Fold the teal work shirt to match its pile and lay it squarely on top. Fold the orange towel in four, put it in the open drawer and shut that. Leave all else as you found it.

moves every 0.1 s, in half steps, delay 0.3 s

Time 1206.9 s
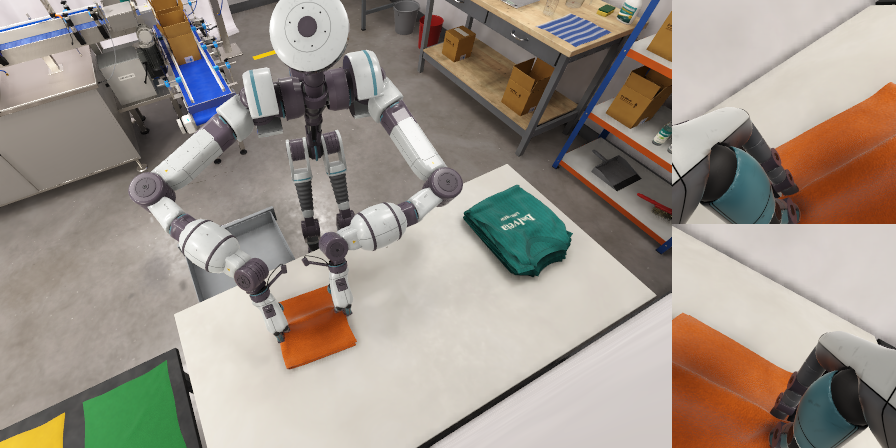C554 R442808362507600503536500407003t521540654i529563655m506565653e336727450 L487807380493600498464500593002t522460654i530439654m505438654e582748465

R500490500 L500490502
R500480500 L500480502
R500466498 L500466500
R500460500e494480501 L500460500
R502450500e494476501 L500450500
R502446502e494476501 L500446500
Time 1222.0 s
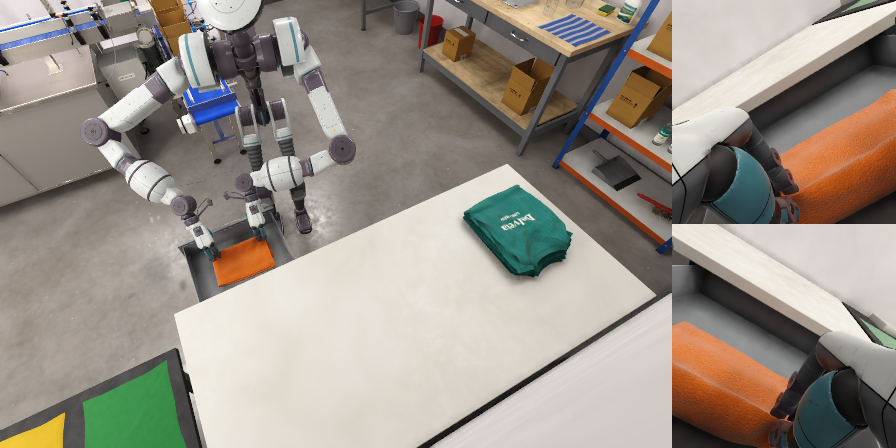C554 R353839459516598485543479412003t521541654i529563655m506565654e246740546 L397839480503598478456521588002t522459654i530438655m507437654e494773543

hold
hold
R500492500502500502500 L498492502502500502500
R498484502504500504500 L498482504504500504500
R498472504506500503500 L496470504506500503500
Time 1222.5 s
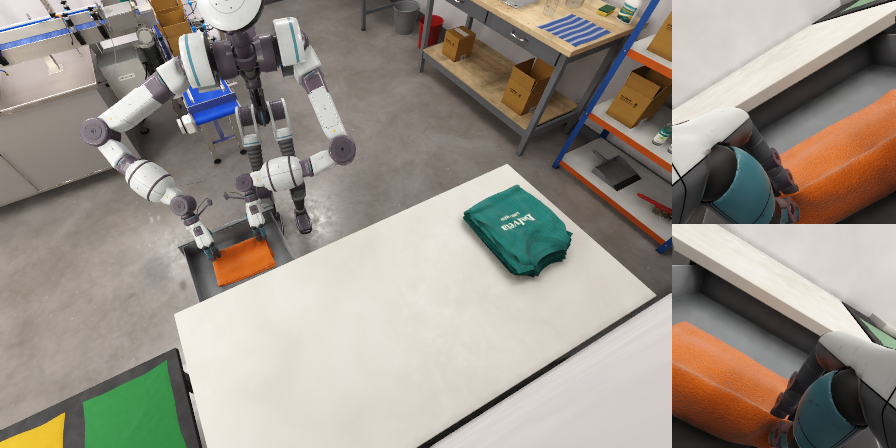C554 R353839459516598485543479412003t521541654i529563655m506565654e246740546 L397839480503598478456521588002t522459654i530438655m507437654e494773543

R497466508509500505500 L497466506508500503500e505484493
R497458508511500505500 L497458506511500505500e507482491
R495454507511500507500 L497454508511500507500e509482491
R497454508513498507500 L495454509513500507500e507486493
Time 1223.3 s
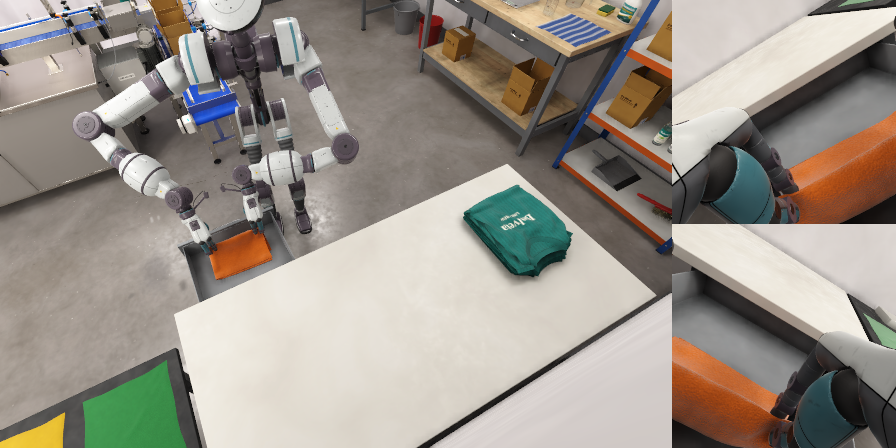C554 R352827461510599494545491411003t521541654i529563655m506565653e244731544 L395827483497599488456509589002t522459654i530438655m507437654e497769541

R497454508521500510500t505540483 L497454508521500510500e505486493
R499456508519500510500 L497458506519500508500e503488494
R497460508517500508500 L497462506517500508500e502490496
R498468504515500506500 L497470506513500507500e502492496
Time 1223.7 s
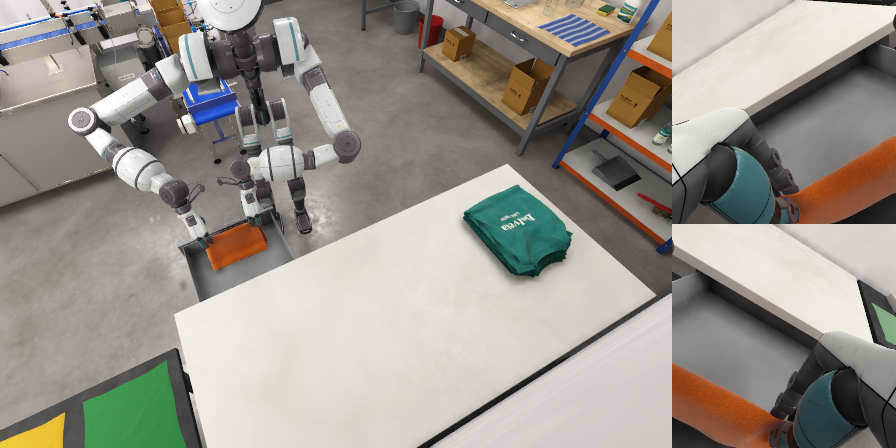C554 R351818463504600507545505411003t521540654i529562655m506564653e244726542 L394818485491600501455495589002t522460654i530438655m507437654e498766540

R498476502511500505500 L496476504511500505500
R500488502506500503500 L498488504506500503500
hold
hold
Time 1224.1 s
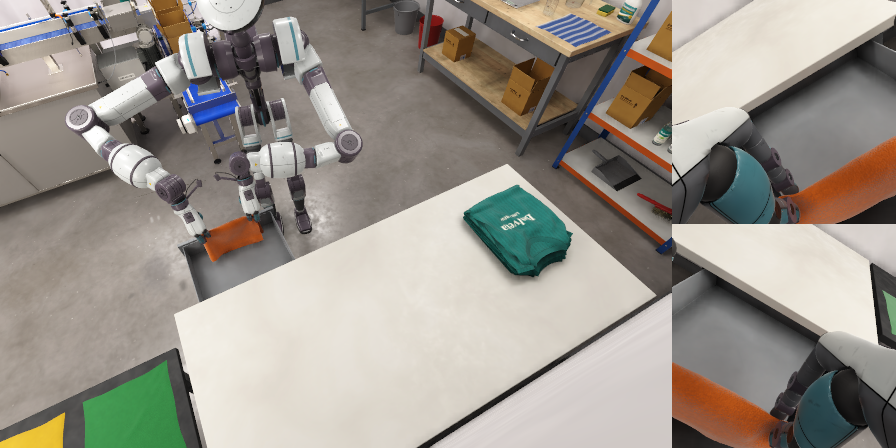C554 R350809466498598520544519412003t521540654i529562655m506564653e245722539 L393809487485598513456482588002t522460654i530438655m507437654e499763539

hold
hold
hold
hold
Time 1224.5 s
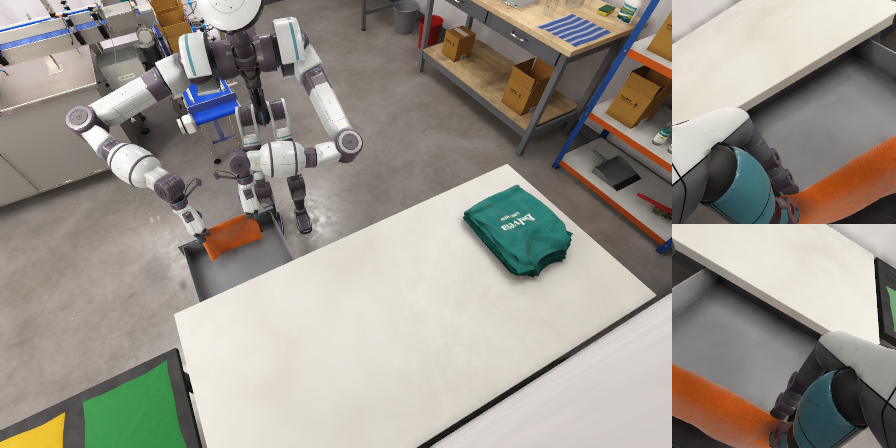C554 R350808466497598521544521412003t521540654i529562655m506564653e245722539 L393808488484598515456479588002t522460654i530438655m507437654e499763539

hold
hold
hold
hold
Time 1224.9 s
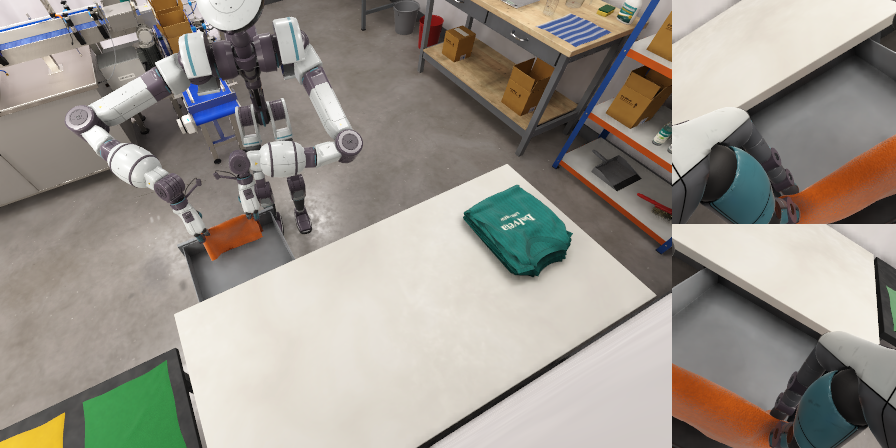C554 R350808466497598521544521412003t521540654i529562655m506564653e245722539 L393808488484598515456479588002t522460654i530438655m507437654e499763539

hold
hold
hold
hold
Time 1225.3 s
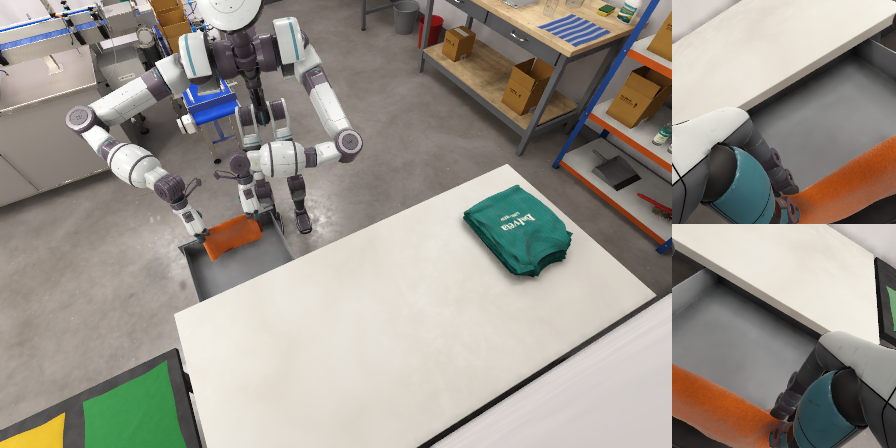C554 R350808466497598521544521412003t521540654i529562655m506564653e245722539 L393808488484598515456479588002t522460654i530438655m507437654e499763539

hold
hold
hold
hold
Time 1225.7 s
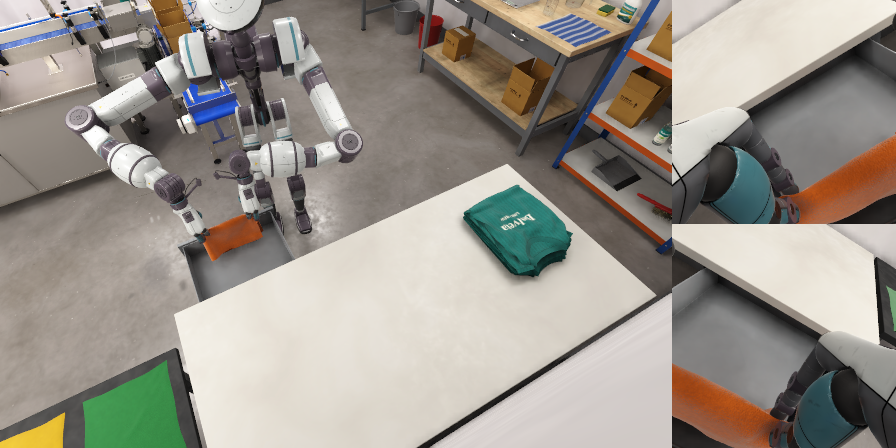C554 R350808466497598521544521412003t521540654i529562655m506564653e245722539 L393808488484598515456479588002t522460654i530438655m507437654e499763539

hold
hold
hold
R500504496506500503500 L502504496506500503500
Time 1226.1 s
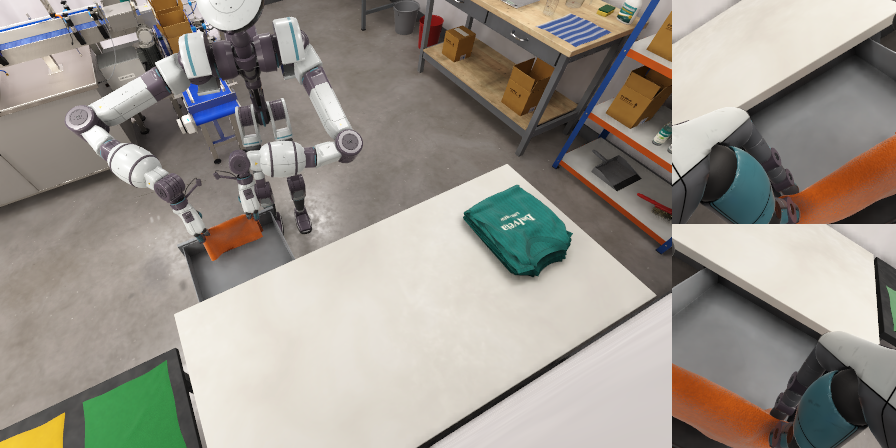C554 R350808466497598521544521412003t521540654i529562655m506564653e245722539 L393808488484598515456479588002t522460654i530438655m507437654e499763539

R501508492513500507500e517500474 L503508492513500505500
R508514483517500510500 L508516483519500508500
R513518474521500512500 L513520472521500512500
R520522462523500512500 L522522459521498512500
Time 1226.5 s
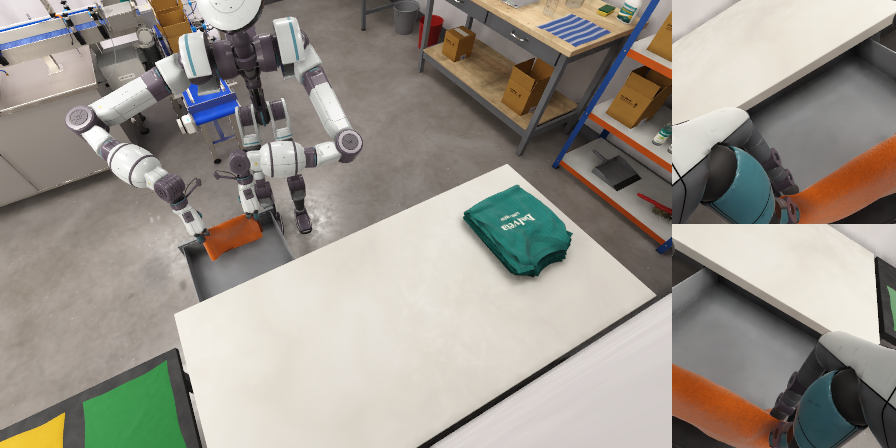C554 R350808466496597523544522413003t521540654i529562655m506564653e246723538 L393808488484597516457478587002t522460654i530439655m507437654e499763539

R525522449521500510500 L527524449519498510500e504496500
R530526440515500506500 L532526440515500506500e502492496
R531528438509500505500 L533528438509500505500e502492496
R528530445500500502500 L528530445502500502500
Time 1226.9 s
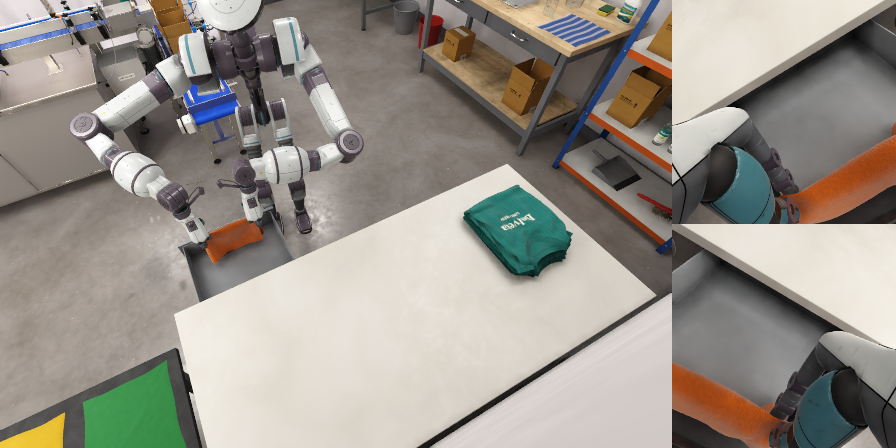C554 R352812462489593536541537417003t521540654i529562655m506564653e254725528 L395812483477593530458463583002t522460654i530439655m507437654e500765540

R523530453494500499500 L523530455496500498500
R514528466 L517528468494500497500
R512522477494500499500 L512522477494500499500
R507514487 L507514487
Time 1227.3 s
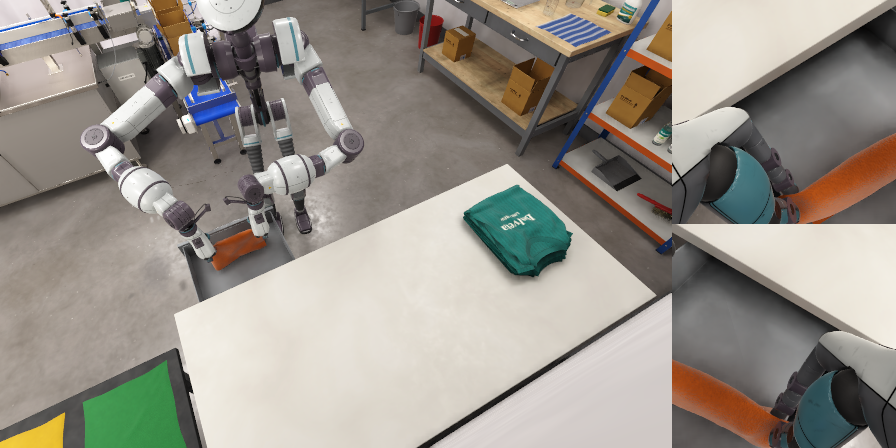C554 R358817450486589543540545420002t521540654i529562655m506564653e266730517 L401817471475589537460456580002t522460654i530439654m507438654e499763539

hold
hold
hold
hold
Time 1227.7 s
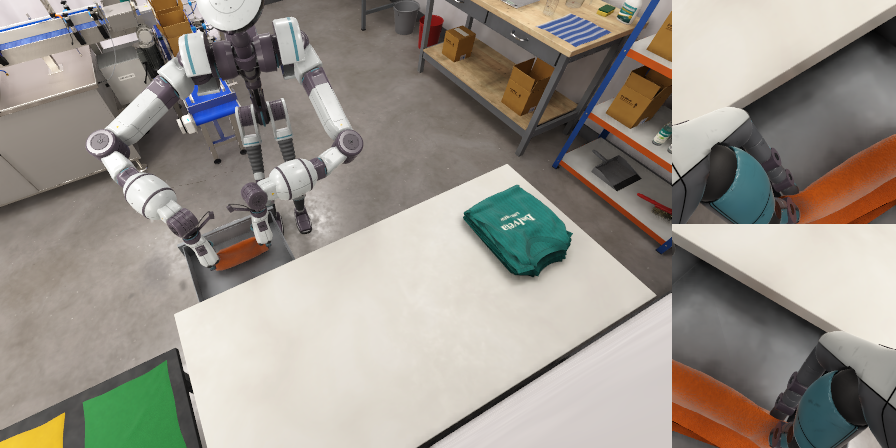C554 R360822444487591540541542419002t521540654i529562655m506564653e270733515 L404822466475591534459458581002t522460654i530439654m507438654e499764540

hold
hold
hold
L500498500
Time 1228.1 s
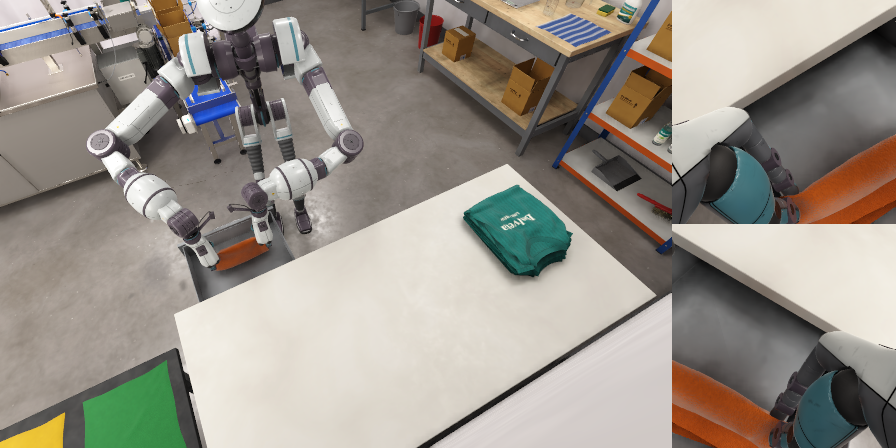C554 R360822444487591540540541418002t521540654i529562655m506564653e270733515 L404822466475591534459459581002t522460654i530439654m507438654e499764540

hold
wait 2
R502504496500500498500 L502506496498500498500
R505510489498500498500 L505510491494500497500
R506518485496500498500 L507516487491500495500
